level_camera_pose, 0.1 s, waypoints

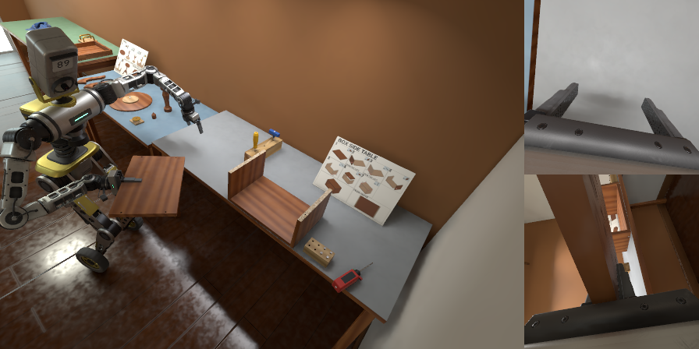R -484 914 910, 99 4 13, -3 100 -8, 18. L -322 913 1414, 16 97 19, 75 0 -67, 108. Base. Camera 1780, 6 66 75, 100 -9 0
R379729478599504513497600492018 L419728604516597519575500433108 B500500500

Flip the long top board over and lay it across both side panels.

R380727478599498513508588454000 L419729604517597518575500433108 B499500500
